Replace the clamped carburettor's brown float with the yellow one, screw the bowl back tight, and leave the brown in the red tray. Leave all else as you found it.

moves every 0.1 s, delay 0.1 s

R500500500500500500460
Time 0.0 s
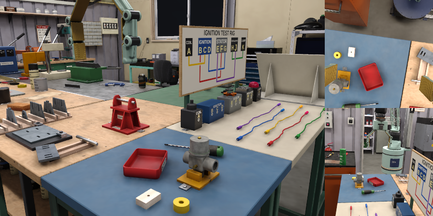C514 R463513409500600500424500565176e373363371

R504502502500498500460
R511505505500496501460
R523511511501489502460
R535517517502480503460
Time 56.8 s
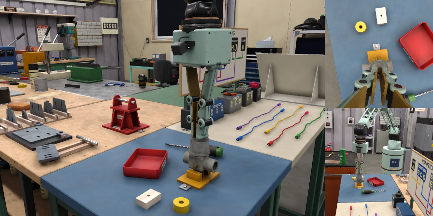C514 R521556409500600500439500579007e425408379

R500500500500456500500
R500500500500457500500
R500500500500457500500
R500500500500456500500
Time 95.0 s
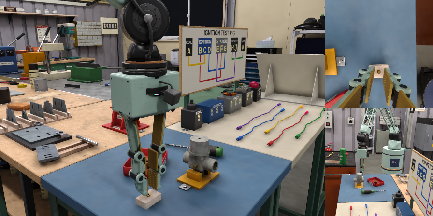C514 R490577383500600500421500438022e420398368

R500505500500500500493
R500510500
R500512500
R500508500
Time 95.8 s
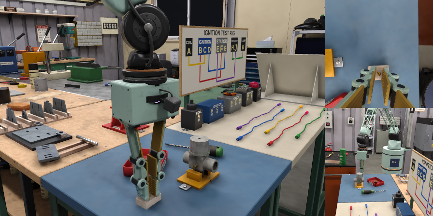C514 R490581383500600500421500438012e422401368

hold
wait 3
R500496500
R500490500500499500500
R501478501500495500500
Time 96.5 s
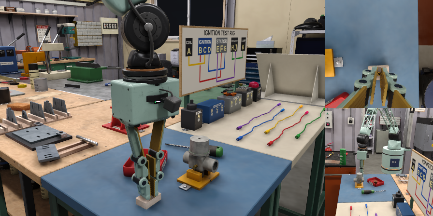C514 R490579383500600500422500438008e421400368

R504470503500489500500
R508467507500484500500
R512470510500481500500
R516474513500479500500
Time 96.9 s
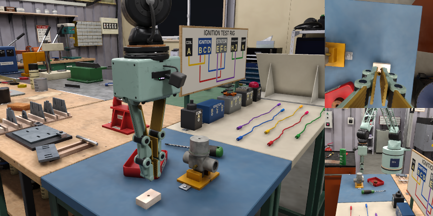C514 R492568385500600500433500426008e417395368

R519475515500479501500
R521478517500479501500
R523481518500479500500
R524483518500480499500
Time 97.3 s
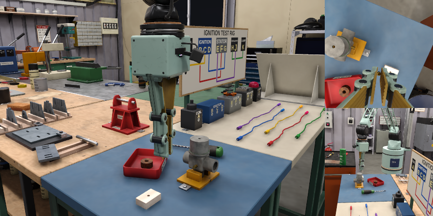C514 R501557392499600500462499408008e416394371

R525485520501480499500
R526488521501479500500
R526489521500479500500
R526491521500479499500
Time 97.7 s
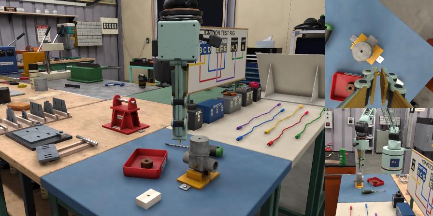C514 R511552400499600499490499400008e419399375

R526493521501480499500
R523497518501485499500
R519503515501490499500
R511508509
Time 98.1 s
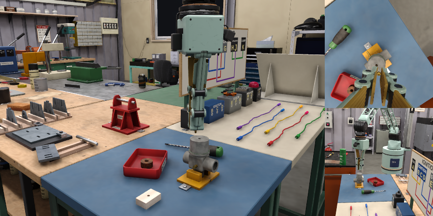C514 R519550407499600499512500401008e422404378

R505511503
R500508500
hold
R500500500500500499500
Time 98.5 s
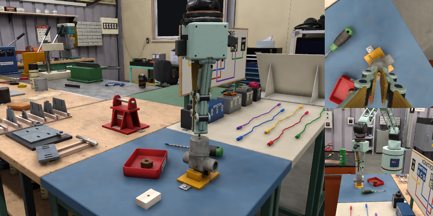C514 R521553409500600500514500401008e425408379

hold
hold
R500502500
R500505500
R500506500
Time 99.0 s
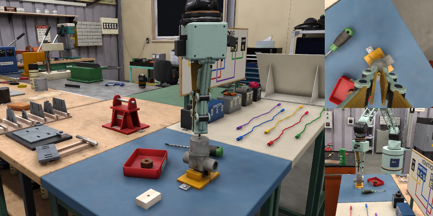C514 R521553409500600500514500401008e425407379

R500504500
R500502500
hold
hold
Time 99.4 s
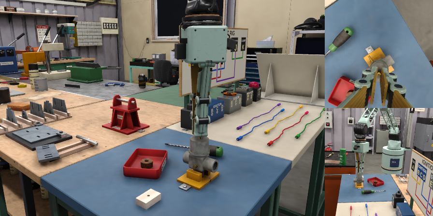C514 R521555409500600500514500401008e425408379

hold
R500501500
R500503500
R500504500
R500504500
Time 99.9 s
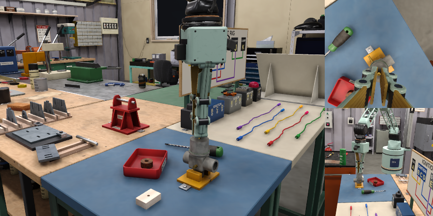C514 R521555409500600500514500401008e425408379

hold
hold
R500501500500517500500
R500501500500534500500
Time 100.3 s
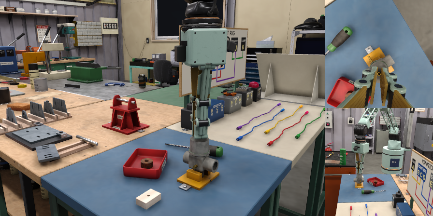C514 R521556409500600500514500401008e426409380

R500501500501543500500
R500501500501544500500
R500501500500544500500
R500501500500544500500
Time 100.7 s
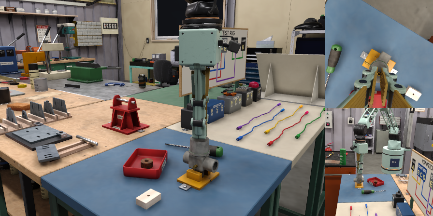C514 R521556409500600500462500408008e426409379

R500501500500544500500
R500501500500543500500
R500501501500543500500
R500501500500543500500
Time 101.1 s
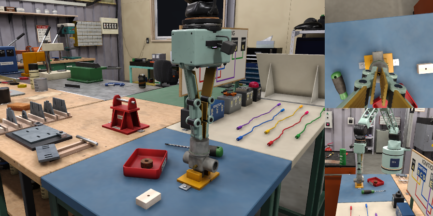C514 R521556409500600500415500448008e426409379

R500501500500544500500
R500501500500544500500
R500501500501543500500
R500501500501543500500
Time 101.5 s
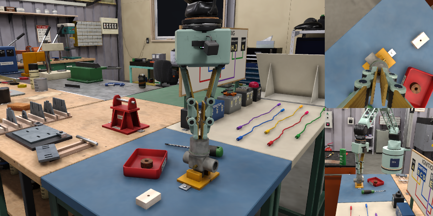C514 R521556409500600500400500508008e425409380

R501501500500544500500
R501501500500544501500
R501501500500543500500
R500501500500543500500
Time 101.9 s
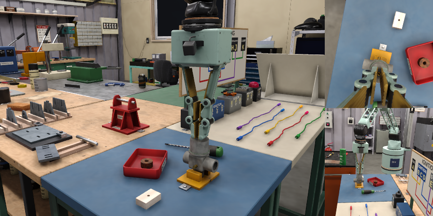C514 R521556409500600500423500564008e426409379

R500501501500543500500
R500501500500544500500
R500501500500544500500
R501501500500543500500
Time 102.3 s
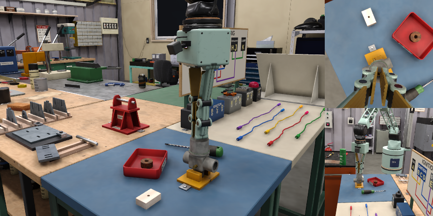C514 R521556409500600500475500597007e426409380

R500501500501543500500
R500501500500543499500
R500501500500544500500
R501500500500544500500
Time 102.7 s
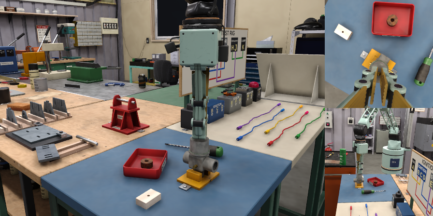C514 R521556409500600500536500593007e426409379

R501500500501544500500
R500500500500543500500
R500500500500543500500
R500500500500544500500
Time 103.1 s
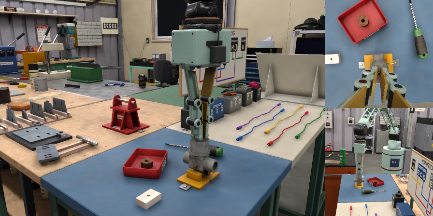C514 R521556409500600500584500555007e426409379

R500500500500543500500
R500500500500543500500
R500500500500543500500
R500500500500543499500
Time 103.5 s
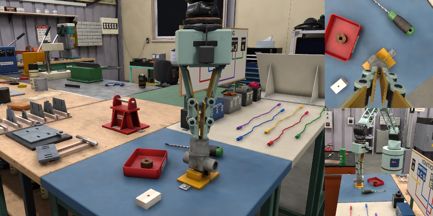C514 R521556409500600500600500496007e426409380

R500500500500543500500
R500500500500543500500
R500500500501543500500
R500500500500544499500
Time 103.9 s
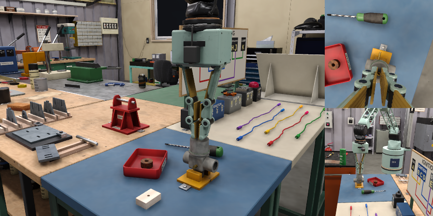C514 R521556409500600500579500439007e426409380

R500500500500533500500
R500500500500516500500
hold
hold
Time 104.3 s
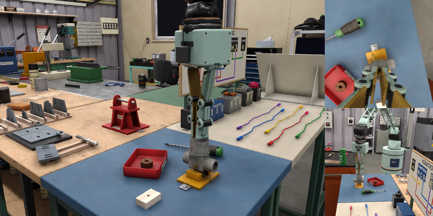C514 R521556409500600500544500410008e426409379

R500500500500500500508
hold
hold
hold
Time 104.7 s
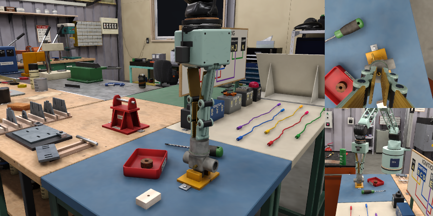C514 R521556409500600500544500410016e425409379

R500500500500496500500
R500500500500481500500
R500500500500466500500
R500500500500457500500
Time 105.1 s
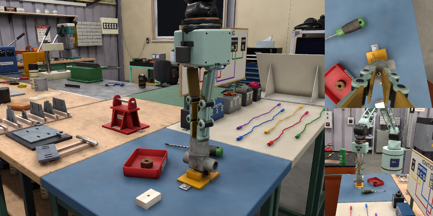C514 R521556409500600500552500415016e425409379

R500500500500456500500
R500500500500456500500
R500500500499457500500
R500500500499457500500
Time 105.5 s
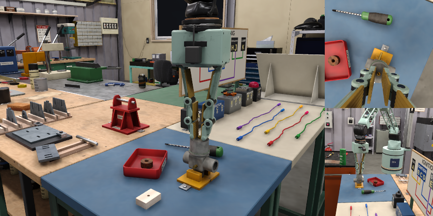C514 R521556409500600500592500461016e426409379

R500500501500457500500
R500500500500456500500
R500500500500456500500
R500500500500456500500
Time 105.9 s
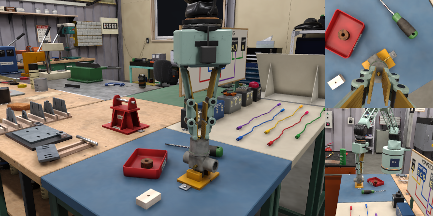C514 R521556409500600500598500522016e426409379

R500500500500457500500
R500500500500457500500
R500500500500457500500
R500500500500457500500
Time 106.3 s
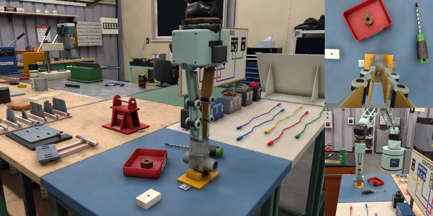C514 R521556409500600500566500575016e425409379

R500500500500457500500
R500500500499456500500
R500500500499456500500
R500501500500457500500
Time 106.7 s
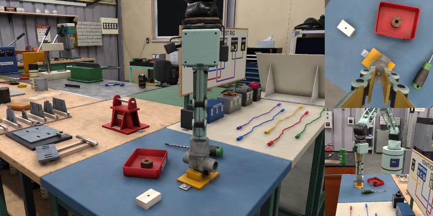C514 R521556409500600500510500599016e426409379

R500500499500457500500
R500500499500457500500
R500500500500457500500
R500500500500456500500
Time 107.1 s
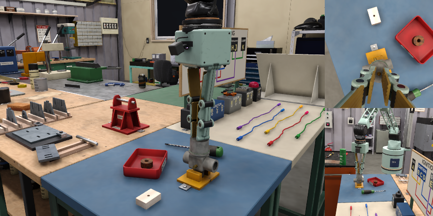C514 R521556409500600500451500587016e426409379

R500500500500456500500
R500500500500457500500
R500500500500457500500
R500500500500456500500
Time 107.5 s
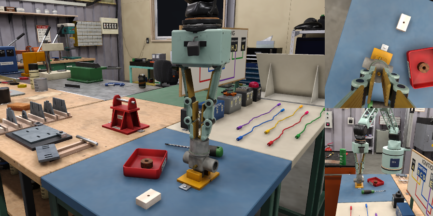C514 R521556409500600500409500542016e426409379

R500500500500456500500
R500500500500457500500
R500500500500457500500
R500500500500457500500
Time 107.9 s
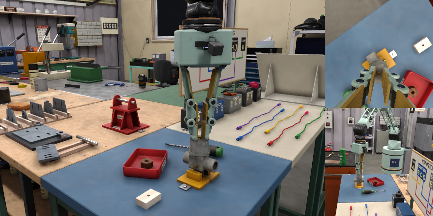C514 R521556409500600500402500481016e426409379

R501500500500456500500
R500500501500457500500
R500500500500457500500
R500500500500457499500
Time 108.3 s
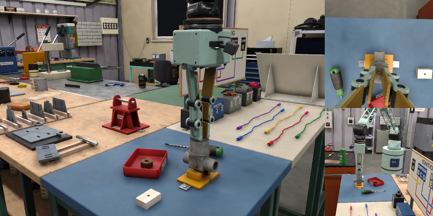C514 R521556409500600500437500422016e426409379

R500500500500456500500
R500499500500456500500
R500500500500457500500
R500501500500469500500
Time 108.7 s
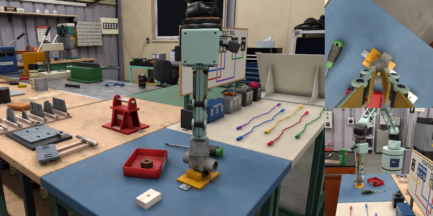C514 R521556409500600500487500401016e426409379

R500500500500486500500
hold
hold
R500500500500500500492
R500500500500500500500
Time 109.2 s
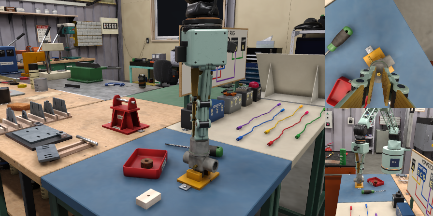C514 R522556409500600500515500401016e426409379

hold
hold
R500500500500505500497
R500500500500521500500
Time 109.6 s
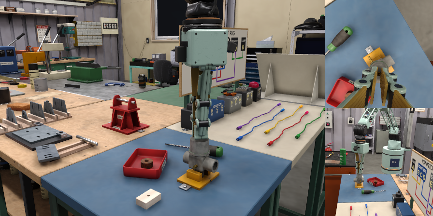C514 R522556409500600500515500401008e426409379

R500500500500536500500
R500500500500543500500
R500500500500544500500
R500500500500544500500
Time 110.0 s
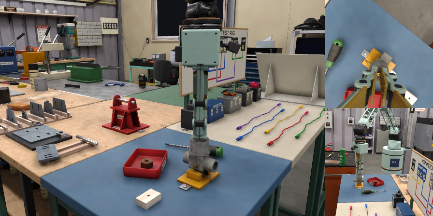C514 R522556409500600500473500404007e426409379

R500500500500543500500
R500500501500543500500
R500500501500544500500
R500500501500544500500
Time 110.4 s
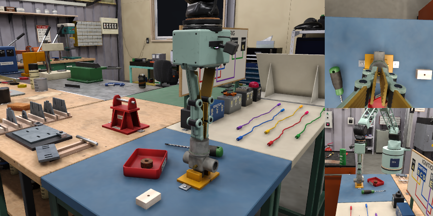C514 R521556409500600500422500437007e426409379

R500500500500543500500
R500500501500543500500
R500500501500543500500
R500500501500543500500
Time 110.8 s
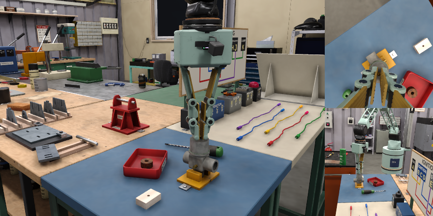C514 R521556409500600500400500495007e426409379

R500500501500544500500
R501500501500543500500
R501500501500543500500
R501500501500543500500
